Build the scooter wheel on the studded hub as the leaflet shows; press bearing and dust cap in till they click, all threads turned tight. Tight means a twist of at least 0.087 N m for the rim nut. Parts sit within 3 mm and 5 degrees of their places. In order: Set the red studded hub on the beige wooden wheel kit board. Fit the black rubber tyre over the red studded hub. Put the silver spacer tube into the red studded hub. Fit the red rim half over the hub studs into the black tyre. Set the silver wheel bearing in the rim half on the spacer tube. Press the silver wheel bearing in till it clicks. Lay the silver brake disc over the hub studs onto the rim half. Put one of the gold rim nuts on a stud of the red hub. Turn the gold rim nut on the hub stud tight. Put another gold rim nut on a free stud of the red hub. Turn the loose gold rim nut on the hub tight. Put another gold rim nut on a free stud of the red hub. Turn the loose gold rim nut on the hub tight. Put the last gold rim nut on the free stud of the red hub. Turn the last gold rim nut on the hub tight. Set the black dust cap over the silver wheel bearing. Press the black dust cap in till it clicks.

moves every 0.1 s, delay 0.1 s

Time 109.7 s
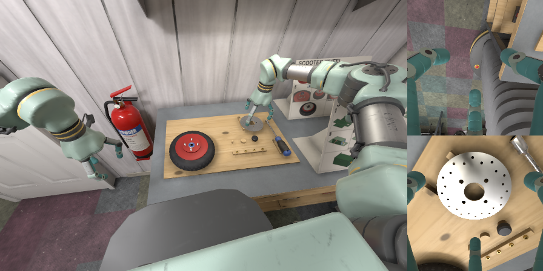C549 R565620387500600500534500406127t500428647i562535647m438536647e599545326 L422601309500600500570500571070t500543647i537479647m463479647e366542266 E487549

hold
hold
hold
hold
R500508498
R500518498501500499500
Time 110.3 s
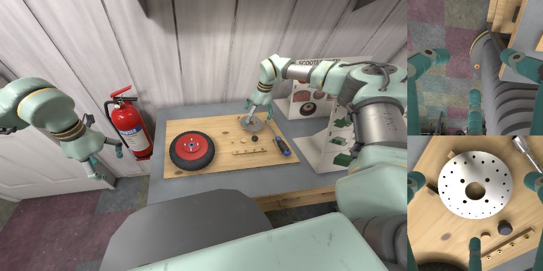C549 R565620387500600500534500406127t500428647i562535647m438536647e599545326 L422601309500600500570500571070t500543647i537479647m463479647e366542266 E487549

R500526498
R500528499
R500524499
R500518499
R500511498
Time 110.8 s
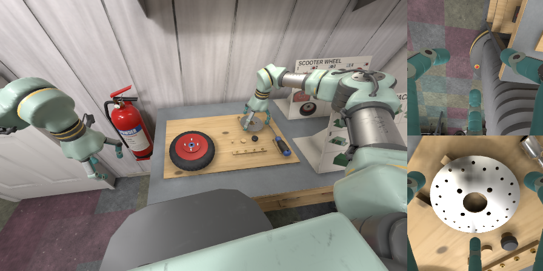C549 R565629387501600500535500406127t500428647i562535647m438536647e598550327 L422601309500600500570500571070t500543647i537479647m463479647e366542266 E487549

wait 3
R500499499
hold
Rt500505500i497498500m503498500
Rt500506500i496498500m504498500
Ri496498500m504498500
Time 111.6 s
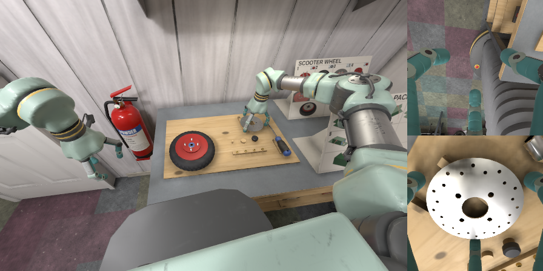C549 R565631387500600500534500406125t500429647i561535647m438536647e598552327 L422601309500600500570500571070t500543647i537479647m463479647e366542266 E487549

Ri496498500m504498500
Rt500502500m504498500
Rt500499500i498499500m502499500
Rt500503501i494496501m506496501
Rt500506501i490494501m510494501
hold
Rt500508501i489494501m511494501
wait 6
R500494498
R500487498
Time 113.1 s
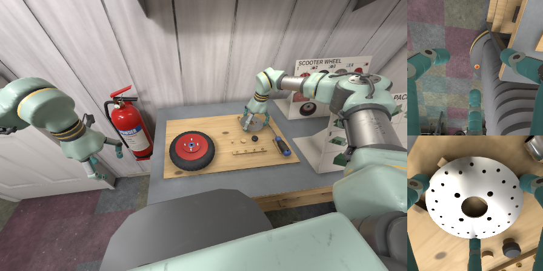C549 R565631387501600500534500406115t500434647i556532647m443532647e598552327 L422601309500600500570500571070t500543647i537479647m463479647e366542266 E487549

R500473499500501500500
R500459499
R498448498500502500500
R495445495
R485451490500502500500
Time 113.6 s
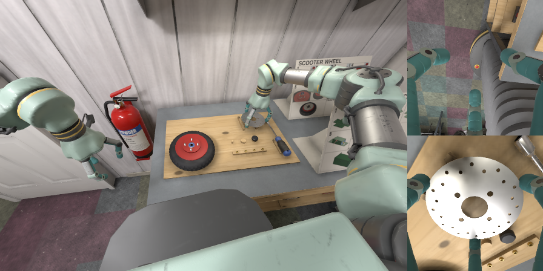C549 R565622387500600500534500406115t500434647i556532647m443532647e599547326 L422601309500600500570500571070t500543647i537479647m463479647e366542266 E487549

R473462483500502500500
R459476475500502500500e491484503
R447487468499502500500e486488506
R441493464499502500500
R437497462499502500500
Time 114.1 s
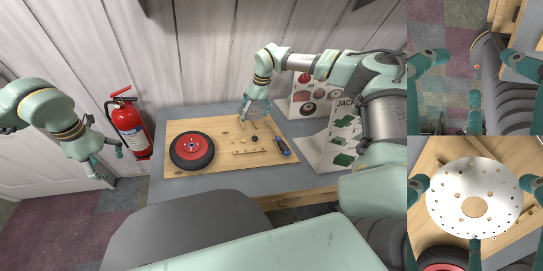C549 R555609381500600501531500405115t500434647i556532647m443532647e598539326 L422601309500600500570500571070t500543647i537479647m463479647e366542266 E487549

R437497461500502501500i490494501m510493501
R436498461500502501500
R437498461500502501500
R437498461500502500500
R437498461500502500500
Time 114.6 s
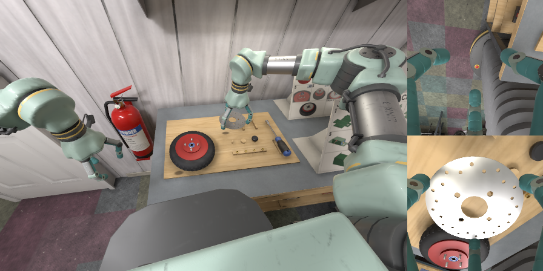C549 R529609366500600500528500404115t500434647i556532647m443532647e587537331 L422602309500600500570500571070t500543647i537479647m463479647e366543266 E487549

R437498461500502500500
R437498461500502501500
R437498461499502501500
R437499461499502501500
R440501463499502500500
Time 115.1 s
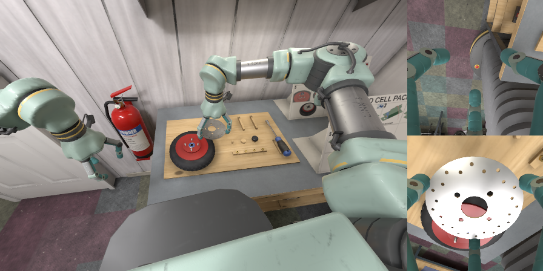C549 R507609354500600500526500403115t500434647i556532647m443532647e575538335 L422602309500600500570500571070t500543647i537479647m463479647e366542266 E487549

R450510469500502500500
R463518476500502500500
R478518485
R490512492500501501500
hold
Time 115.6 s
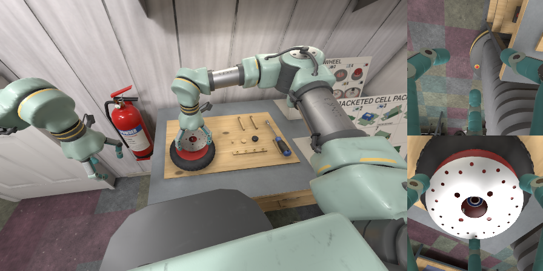C549 R489613343501600500523500403115t500434647i556532647m443532647e558541338 L422602309500600501570500571070t500543647i537479647m463479647e367542266 E487549

Ri490493501
hold
hold
hold
R501498499
R502498499
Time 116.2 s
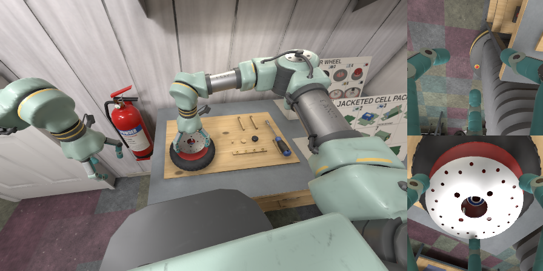C549 R488615342500600500523500403115t500434647i557531647m443532647e557542338 L422602309500600501570500571070t500543647i537479647m463479647e366542266 E487549

hold
hold
R503499499502501499500
R503501499503501499500
R503505499
R503509498
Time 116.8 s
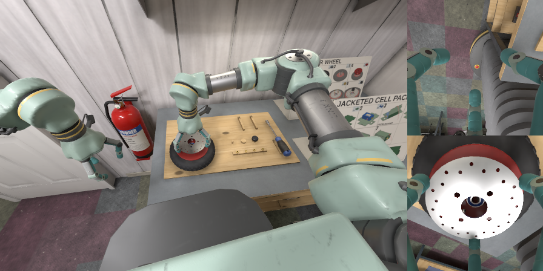C549 R489615342501600501522501403115t500434647i557531647m443532647e557542338 L422602309500600500570500571070t500543647i537479647m463479647e366543266 E487549

R502511498
R502511499
hold
hold
Ri491493501m505498501
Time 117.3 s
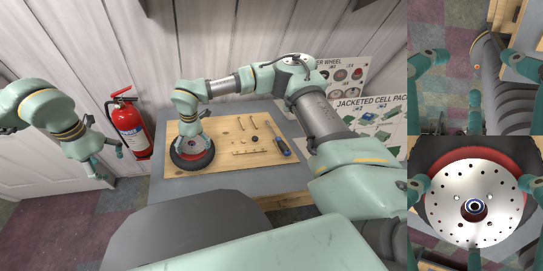C549 R489619342501600502522502403110t500435647i555531647m447529647e557544339 L422602309500600501570500571070t500543647i537479647m463479647e366543266 E487549

hold
Rt500506500i492492501m504499501
Rt500504500i494493501m502500501
R501501499t500502500i496496500m501500500
R501501499501500499500t500501500i498499500
Rt500500501i500501500m499500500
Rt500498500i501501500m498501500
Rt500497500i503501500m496502500
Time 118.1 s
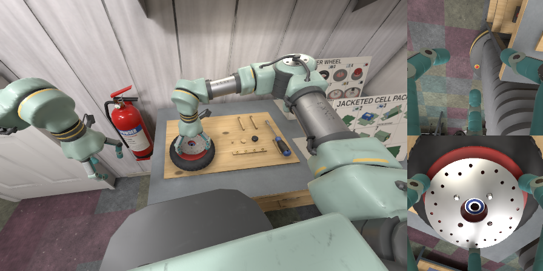C549 R489619342500600502522502402112t500433647i556532647m447529647e557545339 L422602309500600501570500571070t500543647i537479647m463479647e366543266 E487549

Rt500496500i504502501m495503501
Rt500495500i506504500m490507500
Ri503503500m489507500
Rm491507499
hold
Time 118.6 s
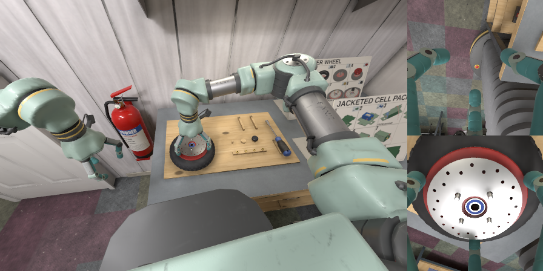C549 R489619342501600502522502402127t500428647i562535647m438535647e557545339 L422602309500600501570500571070t500543647i537479647m463479647e366543266 E487549

Rt500501499m499502499
Rm501500500
Rm503498500
hold
R501497499m503498500
R501490499499500500500m503498501
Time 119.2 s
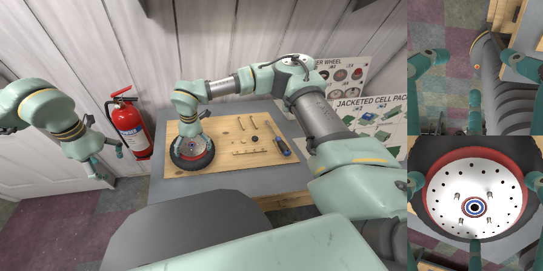C549 R489619342501600503522502402129t500428646i562536647m436537646e557545339 L422602309500600501570500571070t500543647i537479647m463479647e366542266 E487549

R501482499499500501500
R502475499498500501500
R502472499
R502478499498500501500m499500500
R501486499
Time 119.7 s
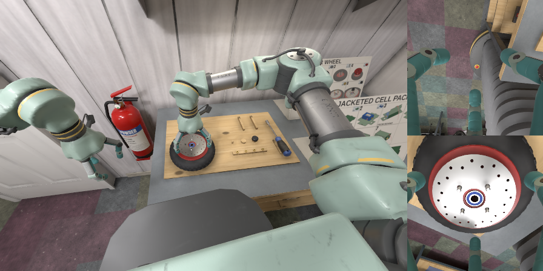C549 R489613342501600501522501402127t500428646i562536647m438536647e558541338 L422602309500600501570500571070t500543647i537479647m463479647e366542266 E487549

hold
hold
hold
hold
R522499499t500509501i494497500m507496500
R539499499501496500500t500512501i491495500m510495500
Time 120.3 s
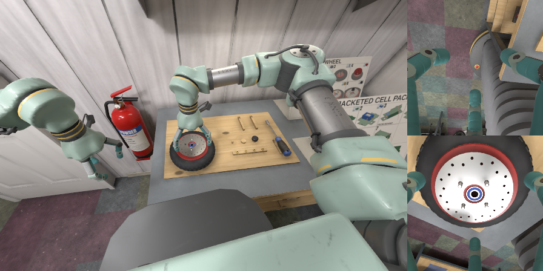C549 R489610342500600500522500402127t500428646i562536647m438536647e558540338 L422602309500600500570500571070t500543647i537479647m463479647e366543266 E487549

R541499499501477500500t500511500i491495499m510495500
R529499498500455500500t500506500i491495500m510495500
R514499498500436500500t500504500i491494500m510494500
R508499499500429500500t500504500i490494500m510494500
R521498499500438500500t500506500i490494500m510494500
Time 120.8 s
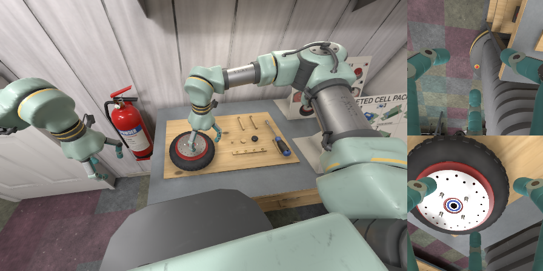C549 R499610342500600500553500415098t500442647i549529647m452528647e568537337 L422602309500600501570500571070t500543647i537479647m463479647e366543266 E487549

R541498499500452500500t500507500i490494497m510494496
R560498499500464500500t500508500i490494493m510494492
R570499498500471500500t500508500i490494489m510494488
R572499498500473500500t500511495i490494489m510494490
R570500498500474500500t500512491i490495493m510494494
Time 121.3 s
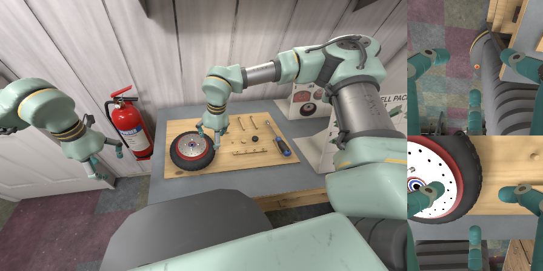C549 R514610342500600500593500464065t500452647i533519640m468518639e582534333 L422602309500600500570500571070t500543647i537479647m463479647e366543266 E487549

R564504498500475500500t500511488i491495496m509495497
R555510498500475500500t500512490i492495498
R539523498500475499500t500509494i495497499m505497499
R523532499500476499500t500507498i495497500m505497500
R511529498500482499500t500505500i496498500e502510501
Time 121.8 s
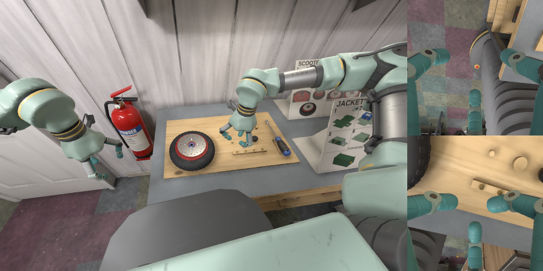C549 R536613342499600501600501497034t500471633i520511633m480512633e602534323 L422602309500600501570500571070t500543647i537479647m463479647e366543266 E487549

R504518499t500504500e497507503
R501507499500495500500t500504500e497501502
Rt500503499m501499499
Rt500504499i497498498m504498498
Rt500501500i499500500m501500500
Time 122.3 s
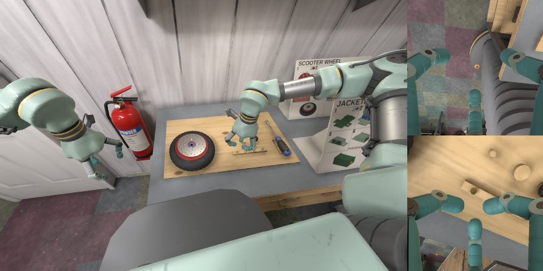C549 R539620342500600500599500513024t500478632i516509632m484509632e603537323 L422602309500600500570500571070t500543647i537479647m463479647e366542266 E487549

R500501499t500502499i497498498m503498498
R500510498t500501500i500500501m499500500
R500521498t500503499i497498499m502498499
R500530497t500502501i502501501m498501501
R500533498t500501501
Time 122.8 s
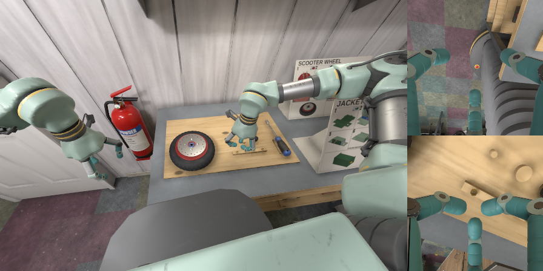C549 R539624342500600500599500513017t500481632i513508632m486508631e602540324 L422602309500600501570500571070t500543647i537479647m463479647e366542266 E487549

R500529498500501500500
R500523499m499501501
hold
R500507499
hold
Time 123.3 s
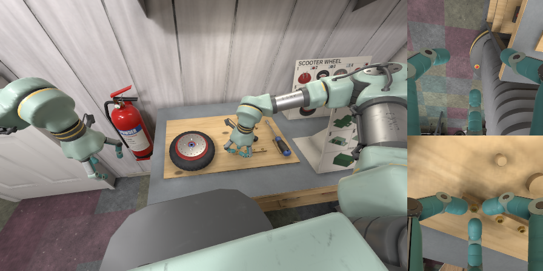C549 R539633341500600500599500512020t500482633i516509632m484509632e601545325 L422602309500600500570500571070t500543647i537479647m463479647e366542266 E487549

hold
hold
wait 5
R499499499t500505500i496498500m504498500
hold
Rt500505500i496498500m504497500
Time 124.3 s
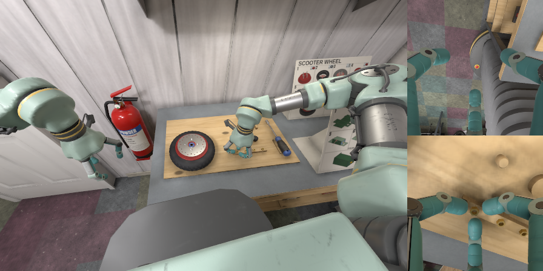C549 R539634341500600500599500512019t500483633i515509632m485509633e601545325 L422602309500600500570500571070t500543647i537479647m463479647e366542266 E487549

Rt500504500i496497500m504497500
Rt500504500i496497500m504497500
Rt500504500i496497500m505498500
Rt500500499i498499500m501500500
R501499499t500501499i497499498m503499498
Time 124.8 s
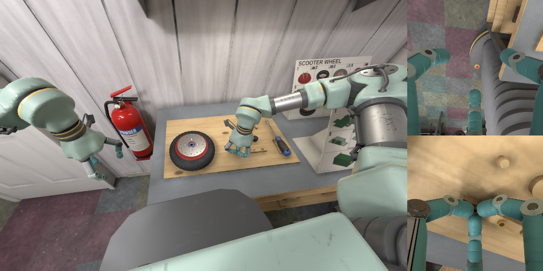C549 R538634341500600500599500512006t500489633i510505633m490505633e600545325 L422602309500600501570500571070t500543647i537479647m463479647e366542266 E487549

Rt500503497i495498496m505497496
Rt500503498i496498496
Rt500503498i496498497
hold
hold
Rt500503499
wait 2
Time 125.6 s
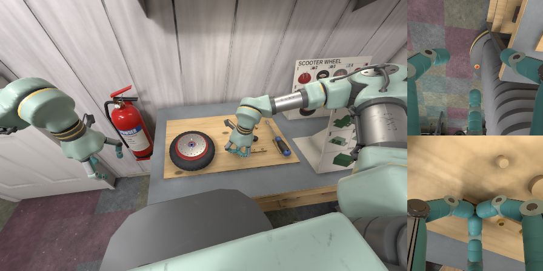C549 R539634341500600500599500512005t500490632i509505632m491505632e601545325 L422602309500600501570500571070t500543647i537479647m463479647e366542266 E487549

R500495499
R500489499
R500478499
R500466498
R500454498
R498448498
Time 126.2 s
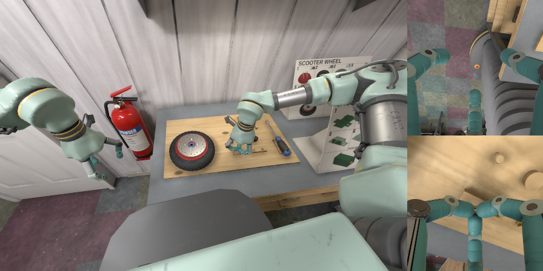C549 R539628341500600500599500512004t500490632i509505632m491505633e601542325 L422602309500600500570500571070t500543647i537479647m463479647e366542266 E487549

R491449499
R484456499500496500500
R484470499500477500500
R488483500500455500500
R495492499500436500500e490485502
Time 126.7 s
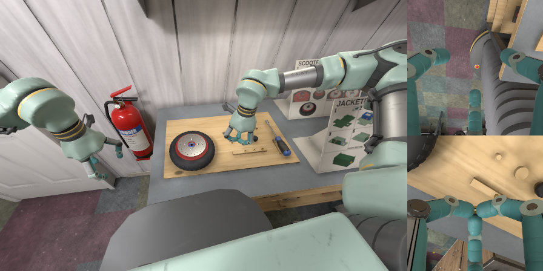C549 R535612341500600500598500522004t500490632i509505632m491505633e600533324 L422602309500600501570500571070t500543647i537479647m463479647e366542266 E487549

R499497499500426500500
R500498499500422500500
R501499499500421500500t500503498i497497498m504497497
R500499499500421500500
R497499499500424500500
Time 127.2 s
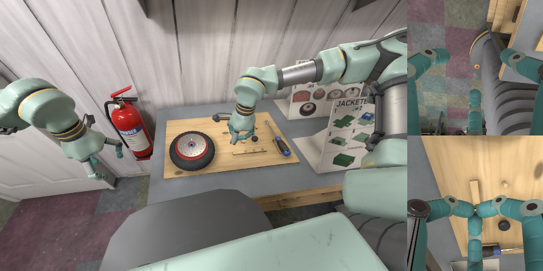C549 R534611341500600500531500595004t500490632i509505632m491505632e598527324 L422602309500600501570500571070t500543647i537479647m463479647e366543266 E487549

R479498499500440500500
R460497500500458500500
R442497500500474500500
R432498500500482500500
R428499499500486500500
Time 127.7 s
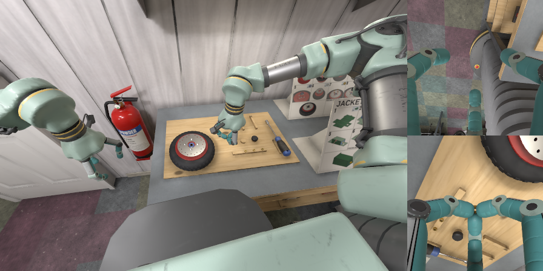C549 R520611342500600500473500596004t500490632i509505632m491505632e584525329 L422602309500600500570500571070t500543647i537479647m463479647e366543266 E487549

R429500499501487500500
R436505499500488501500
R447510499500488501500
R464510499500491501500
R481507499
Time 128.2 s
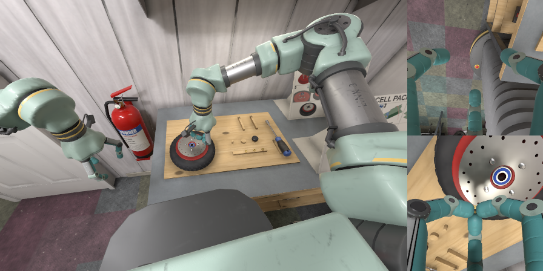C549 R497613342500600500458500591004t500490632i509505632m491505632e562527335 L422602309500600501570500571070t500543647i537479647m463479647e366542266 E487549

hold
hold
hold
R501499499
hold
hold
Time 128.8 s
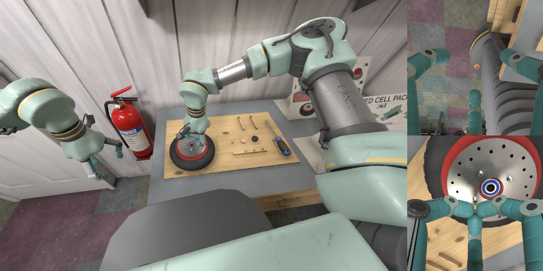C549 R495614342500600500456500590004t500490632i509505632m491505632e560528336 L422602309500600501570500571070t500543647i537479647m463479647e366543266 E487549

hold
R502499499
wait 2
R502503500
R502506500
R502511500e496507502
R502514500e495507502
R502513500e495507502
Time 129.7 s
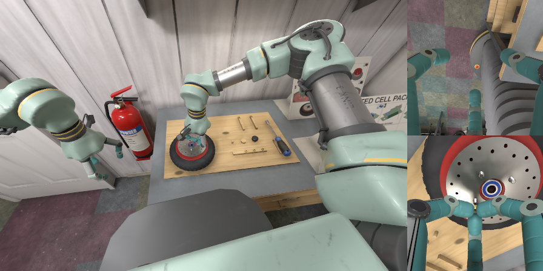C549 R495616342500600500456500590004t500490632i509505632m491505632e560529336 L422602309500600501570500571070t500543647i537479647m463479647e366543266 E487549

R502511499e496508502
R501507499
hold
hold
hold
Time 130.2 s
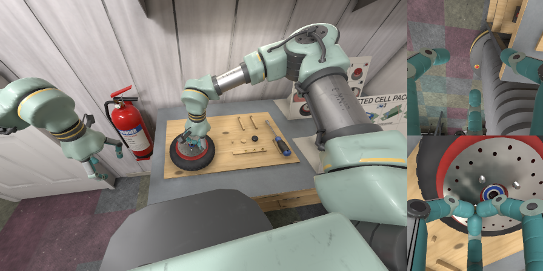C549 R495619342500600500456500590005t500490632i510505632m491505632e559530337 L422602309500600501570500571070t500543647i537479647m463479647e366542266 E487549

R502501500
hold
R502501500500501500500t500504498i495497497m504496497
R502501499500508500500t500505497i493496495m506495496
R502501499500518500500
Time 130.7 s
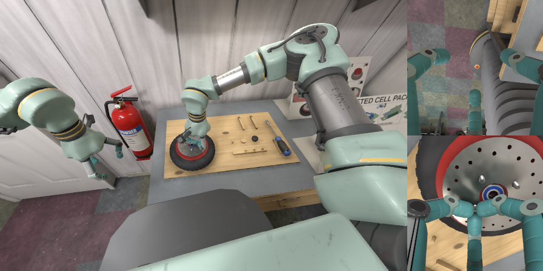C549 R495619343500600500457500590005t500490632i510505632m491504632e559530337 L422602309500600501570500571070t500543647i537479647m463479647e366542266 E487549

R502501499500537500500
R502501499500554500500
R502501499500568500500
R502501499500575500500
R502501500500577500500
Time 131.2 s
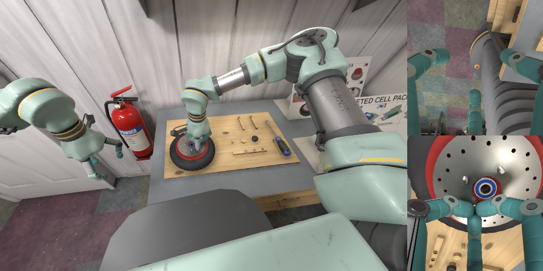C549 R495619343500600500510500599005t500490632i510505632m491504632e560532337 L422602309500600501570500571070t500543647i537479647m463479647e366542266 E487549

R502501500500578500500
R502501500500579500500
R501501500500579500500
R501501500500579500500
R502501500500579500500
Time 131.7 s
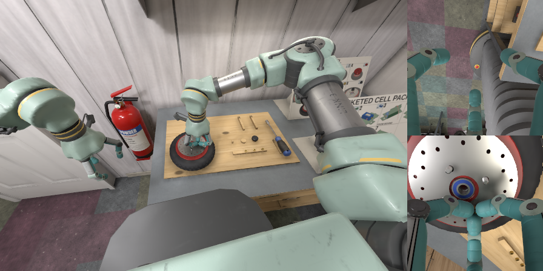C549 R495619343500600500593500536005t500489632i510504632m491504632e562537338 L422602309500600501570500571070t500543647i537479647m463479647e366542267 E487549

R502501500501579500500
R502501500501579500500
R502501500501579500500
R502502500500579501500
R502502500500579501500
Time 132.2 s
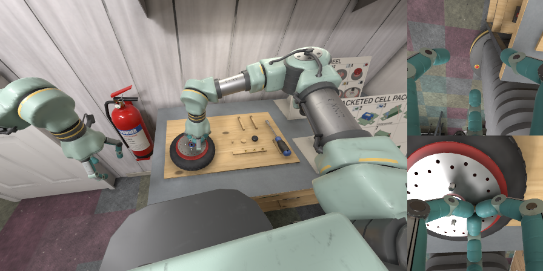C549 R495619342500600500586500449005t500489632i509504632m491504632e563541338 L422602309500600501570500571070t500543647i537479647m463479647e366542267 E487549

R502502500500579500500
R502501500500579500500
R502502501500579500500
R502502501500580500500
R502502500500580500500
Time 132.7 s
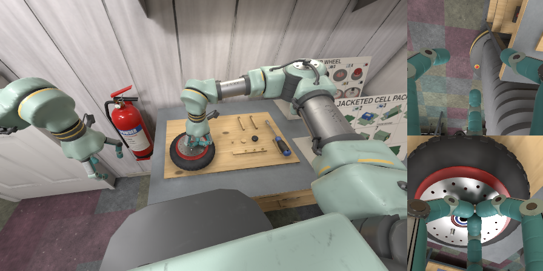C549 R495619342500600500504500400005t500490632i509505632m491504632e565547339 L422602309500600501570500571070t500543647i537479647m463479647e366542267 E487549

R502502500500580500500
R502502500500579500500
R503502500500579500500
R503502500500575500500
R503502500500557500500
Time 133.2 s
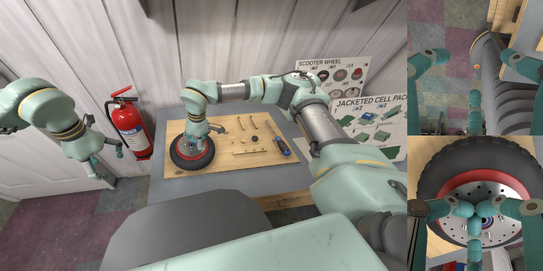C549 R495619343500600500417500444005t500490632i509505632m491504632e565555338 L422602309500600501570500571070t500543647i537479647m463479647e366542267 E487549

R502502499500535500500
hold
hold
hold
hold
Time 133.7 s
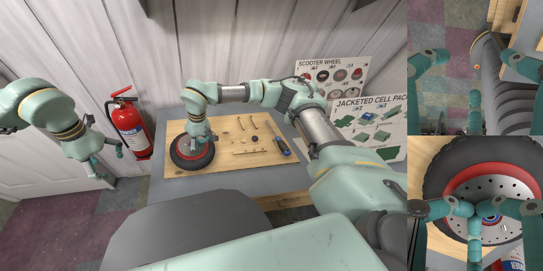C549 R495619343500600501402500480005t500490632i510505632m491504632e566559338 L422602309500600501570500571070t500543647i537479647m463479647e366542267 E487549

R502501499500506500500t500504498i495497497m505497497
R502501499500509500500t500501499i498499499m502499499
R502500499500505500500t500499500i501500500m499500500
R502500499500493500500t500498500i502501500m498501500
R502500499499471500500t500496500i503502500m496502500
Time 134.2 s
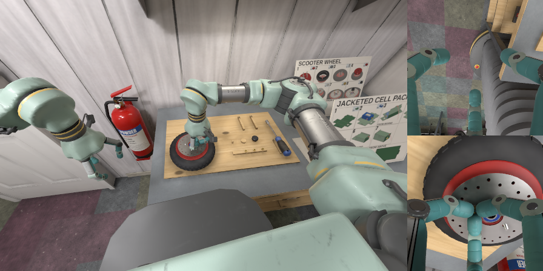C549 R495619343500600501401500486005t500489632i510505632m491504632e566559338 L422602309500600501570500571070t500543647i537479647m463479647e366542266 E487549

R502500499500449500500t500496500i504502500m496502500
R502499500500432500500
R501498499500423500500m498501500
R501498499500420499500t500499500m499501500
R501498499500419500500
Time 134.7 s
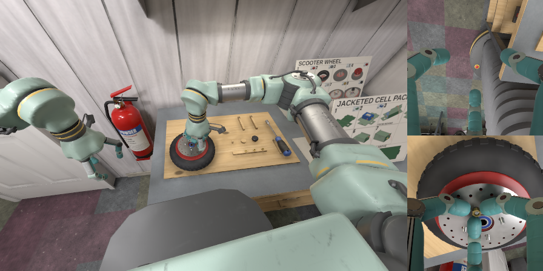C549 R496620342500600500433500426015t500485632i514507632m486507632e566555338 L422602309500600501570500571070t500543647i537479647m463479647e366542266 E487549

R501499499500419500500m500501500
R501499499500419500500i500501500
R501498499500419500500
R501498499500419500500
R501498499500419500500
